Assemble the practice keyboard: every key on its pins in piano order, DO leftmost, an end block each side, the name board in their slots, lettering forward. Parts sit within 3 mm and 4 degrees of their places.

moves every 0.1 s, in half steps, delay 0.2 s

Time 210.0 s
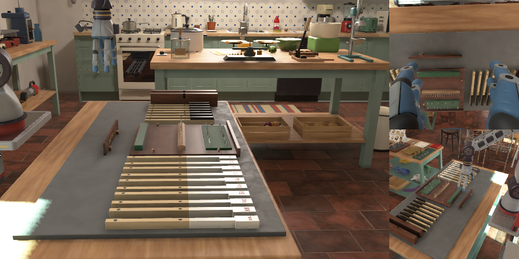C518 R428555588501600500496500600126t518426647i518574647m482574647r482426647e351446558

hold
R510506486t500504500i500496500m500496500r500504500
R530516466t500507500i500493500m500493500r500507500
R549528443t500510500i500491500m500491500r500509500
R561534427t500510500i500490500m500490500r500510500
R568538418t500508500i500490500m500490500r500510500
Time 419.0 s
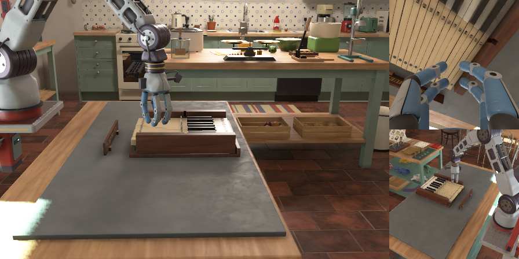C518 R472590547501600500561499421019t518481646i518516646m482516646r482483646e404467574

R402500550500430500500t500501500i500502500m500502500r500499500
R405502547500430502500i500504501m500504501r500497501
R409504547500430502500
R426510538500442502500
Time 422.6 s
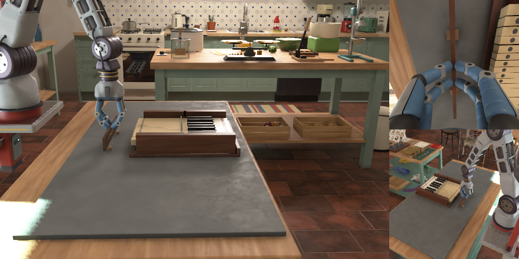C518 R435601568500600500600500504002t518490646i518509646m482509646r482490646e389457583

R500472500
R502442500
R514422500
R534426499
R565446501
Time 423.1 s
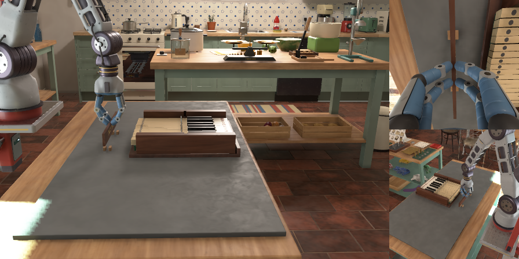C518 R434595568500600500600500504002t518490646i518509646m482509646r482490646e384455584

R593472499
R609492499
R609500501
R611504501
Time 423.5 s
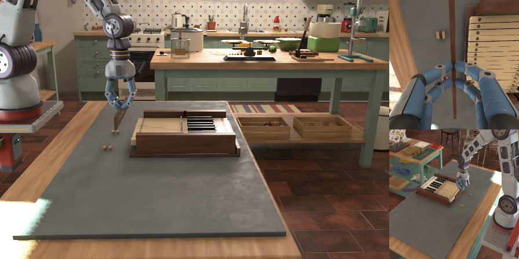C518 R447584567500600500600500504002t518490646i518509646m482509646r482490646e384454586

R611504501
R609506499
R603508500
R585508501
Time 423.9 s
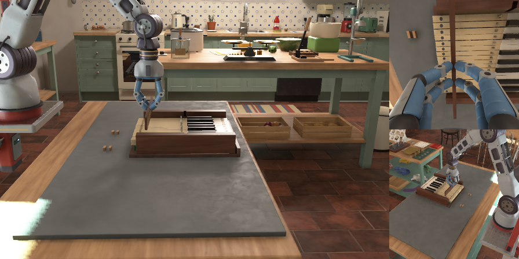C518 R470584567499600500600501504002t518490646i518509646m482509646r482490646e399462584

R561506500
R532504500
hold
hold
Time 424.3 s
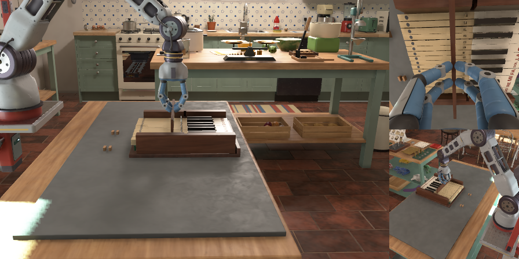C518 R487585567499600500600501504002t518490646i518509646m482509646r482490646e411471583

hold
R518496502504498499500
R535494503508498501500
R539498503508500501500
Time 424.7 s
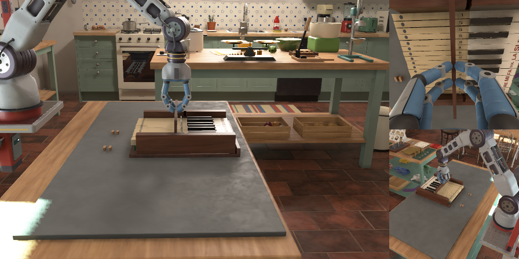C518 R489586567500600500600500504002t518490646i518509646m482509646r482490646e412471583

R531500502508500501500
R516508502
R506512499
R502512502
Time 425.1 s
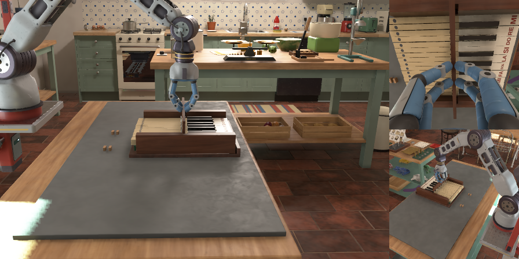C518 R496585568499600505600500505002t518490646i518509646m482509646r482490646e416475582

R506510499
R504508499
R501508496
R499510494t500509496
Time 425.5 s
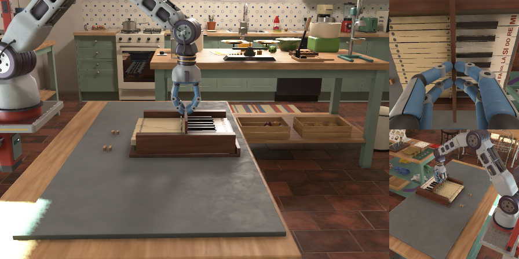C518 R497587568499600506600501505000t518494645i518505645m482508646r482490646e418477581

R499510494
R500508498498500500500
R500510500494500501500
R498510500
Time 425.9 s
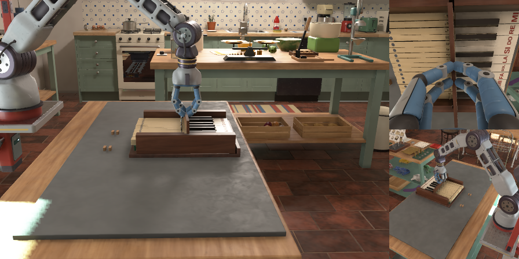C518 R497589567499600506600500505000t518494644i518505645m482508646r482490646e419478581

R494512501
R494514501498500500500
R496516501496500501500
R498520502494500501500
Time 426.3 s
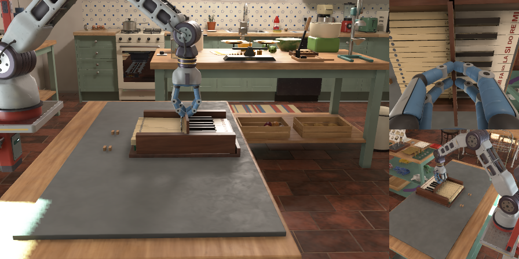C518 R497589567499600504600500505000t518494644i518505644m482509646r482490646e419478581

R500526502494500501500
R499532504494500501500
R499536504494500501500
hold
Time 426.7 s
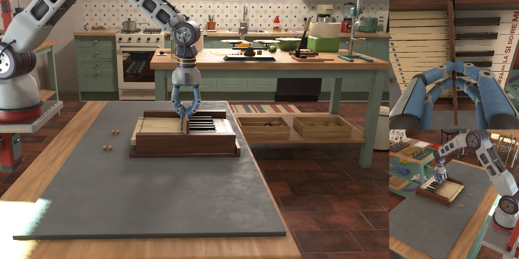C518 R497589567500600503600500505000t518494644i518505644m482509646r482490646e419478582

R496536503
hold
hold
R498526502
R500516502
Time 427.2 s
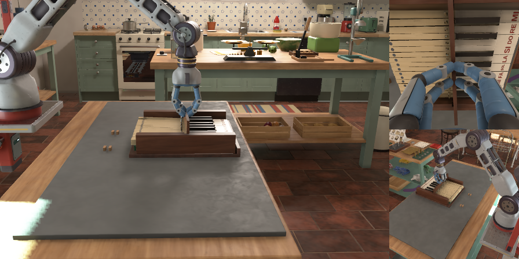C518 R497589567500600502600500505000t518495643i518506643m482509646r482490646e419478582

R500506500498500500500
R502498500t500508497r500518491
R502498500500500498500t500503499i500491496m500488494r500512494
Rt500495501i500503500m500499498r500501498
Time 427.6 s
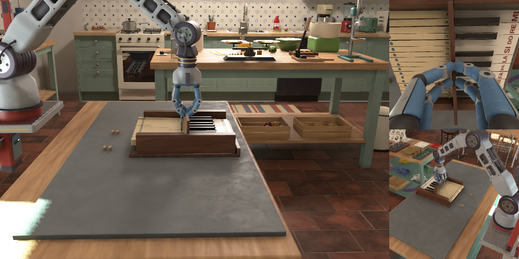C518 R497589567500600502600500505000t518495644i518505644m482509646r482490646e419478582

Rt500489502i500511502m500507500r500493500
R500500500498500500500i500512503m500509501r500493501
Rt500492502i500509502m500509501r500493501
Rt500497501m500504501r500497501
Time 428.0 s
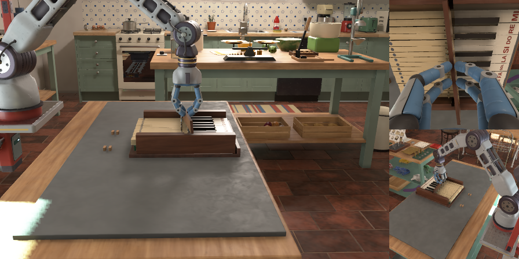C518 R497589567500600502600499505008t518487645i518511645m482512646r482487646e418477582

Rm500501500
hold
R500504500496500501500
R502508498490500499500
R501510496486500500500
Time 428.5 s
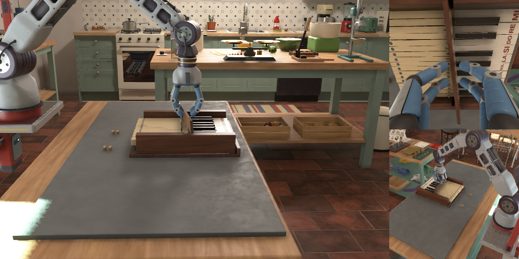C518 R497589567500600502600500505019t518482647i518517647m482518647r482482647e418477582

R499512494486500500500
R499512494486498500500
R499510496488498500500
hold
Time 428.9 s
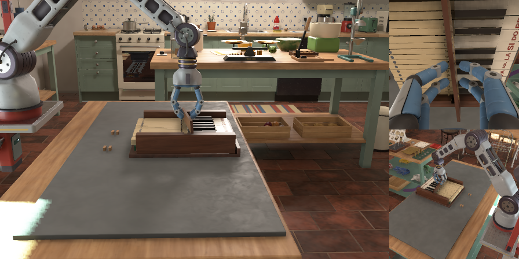C518 R497591566500600492600500505019t518482647i518517647m482518647r482482647e419478584

R500502500
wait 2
Rt500504500i500497500m500496500r500504500
Rt500505500i500495500m500495500r500506500
Rt500505500i500495500m500495500
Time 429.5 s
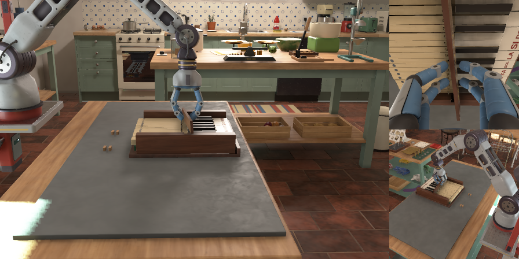C518 R498592565500599488600500506019t518482647i518517647m482518647r482482647e420478585

Rt500505500i500495500m500495500r500506500
Rt500505500i500495500m500495500r500506500
Rt500501500i500495500m500499500r500506500
Ri500498500r500506500
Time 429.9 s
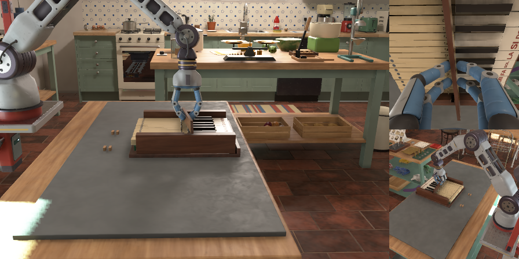C518 R498592565500599488600500506007t518488647i518512647m482513647r482489647e420478585

Rt500507497i500491496m500489496r500509496
Rt500514494i500483491m500480491r500516491
Rt500517492i500477488m500474487r500522487
R500496498502500500500i500478488m500476487r500522487
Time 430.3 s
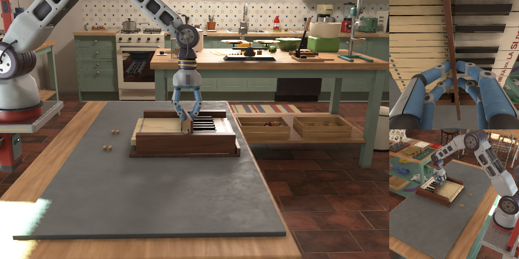C518 R498592565500599488600500506004t518490647i518510647m482512647r482492647e420478585

R497486496510502501500m500477488
R495476495514502500500
R494474497516502500500
R486478502514502500500
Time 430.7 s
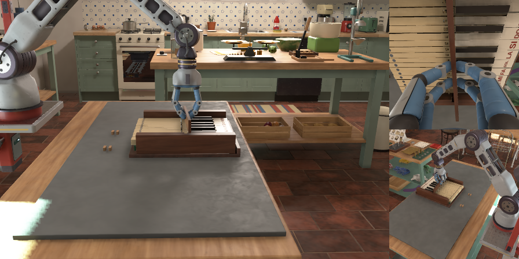C518 R497590565500600493600500505002t519491646i518509646m482510646r482492646e419478584

R477488507
R469494510
R469496512
R475496509
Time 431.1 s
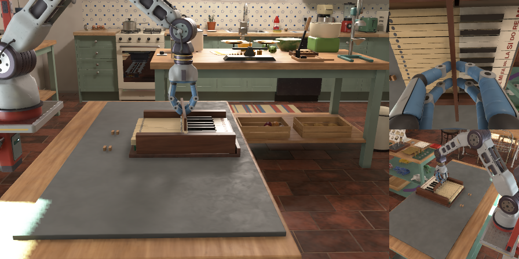C518 R494586566500600500600500504002t519491646i518509646m482510646r482492646e416475582

hold
hold
hold
R512498502505504503500
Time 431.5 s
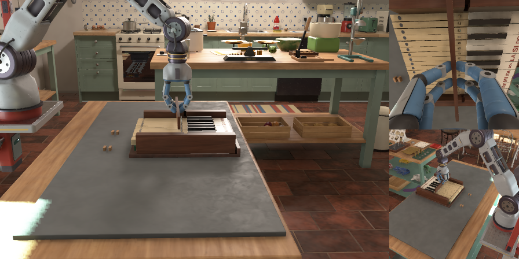C518 R490586567500600500600500504002t519491646i518509646m482510646r482492646e412472583

R523498505506508503500
R529502504508506503500
R525502505508502501500
R516508502
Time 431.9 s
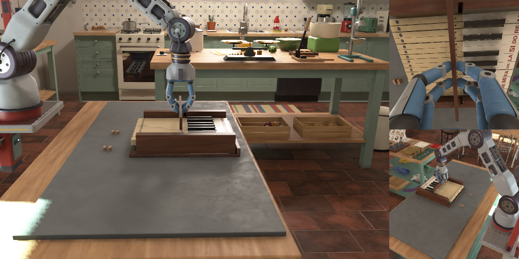C518 R493586568499600504600501501002t519491646i518509646m482510646r482492646e415474582

R506510499
R504512499
R506508499
R504508499
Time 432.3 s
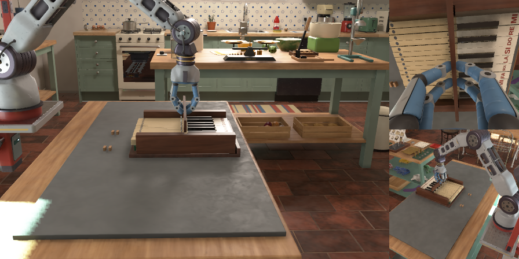C518 R495587568498600506600502501002t519491646i518509646m482510646r482492646e417476582

R501510496
R499510494
R499508494
R500508498498500500500
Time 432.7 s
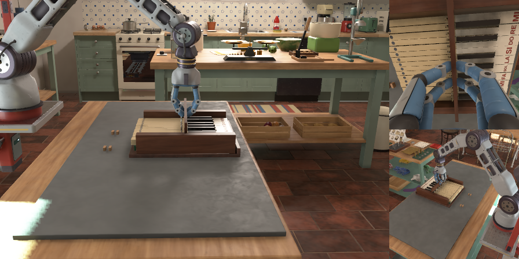C518 R496589568498600506600502501002t519491646i518509646m482510646r482492646e419478581

R500508500496500499500
R496506503496500499500
R494504501496500501500
hold
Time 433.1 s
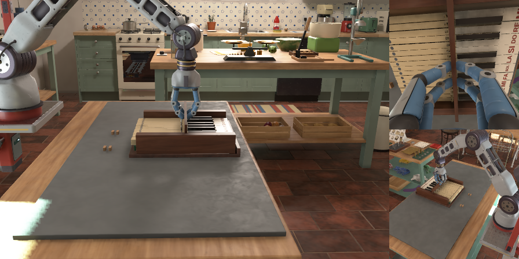C518 R496591567499600504600501501002t519491646i518509646m482510646r482492646e419478581

R498504500
R500508502498502500500
R500514502496500501500
R501516504496500501500
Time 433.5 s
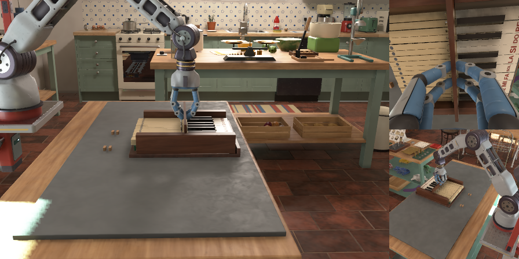C518 R496592568499600503600501500002t519491646i518509646m482510646r482492646e419478582

R500514502496500501500
R498508502
hold
hold
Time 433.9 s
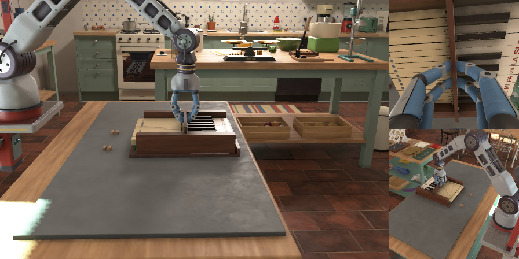C518 R496594568499600500600501501002t519491646i518509646m482510646r482492646e420479583

Rt500508497i500488495m500489496r500512495
Rt501500500i500499500m500499500r500501500
Rt500499500i500501500m500501500r500499500
hold
Rt500499499i500500499m500500499r500499499
Ri500500499m500500499
Rt500495500i500504500m500504500r500495500
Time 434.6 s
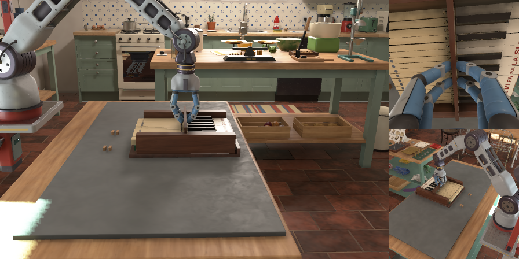C518 R496594568499600500600501501006t519489647i518512647m482513647r482490647e420479583

Ri500506500m500505500r500494500
Ri500505500
Ri500502500m500501500r500497500
Rt500499500
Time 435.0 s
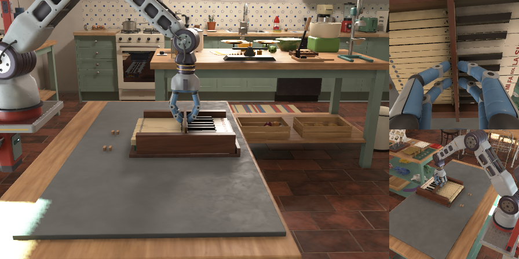C518 R496594568499600500600501501013t519485646i518515646m482516647r482487646e420479583

hold
hold
R502476500
R500450500t500498500i500502500m500502500r500498500
R492432499t500494500i500505500m500505500r500494500
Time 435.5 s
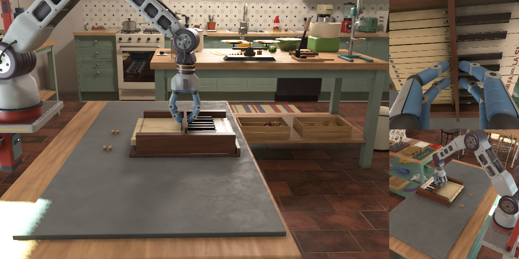C518 R496594568498600500600502501017t519484646i518517646m482517647r482484646e420479583

R480430499t500491500i500509500m500509500r500491500
R457432498t500490500i500511500m500511500r500489500
R439436496t500492500i500509500m500509500r500491500
R427444496r500494500
